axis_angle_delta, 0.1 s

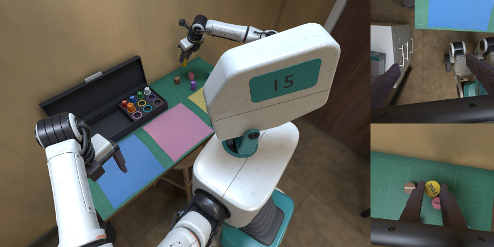R 599 -429 918, 41 -8 -91, -19 -98 0, 29. L 305 318 1067, 0 0 -100, 0 -100 0, 128. Base. Camera -20 366 1646, 38 -48 -79, -80 -60 -2

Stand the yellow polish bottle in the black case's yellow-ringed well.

right position: 0.4 4.8 0.0; rotation: 0.94 0.29 0.19 0.3; gripper: 2.3
left position: 0.0 0.0 0.0
base: 0.0 0.0 0.0
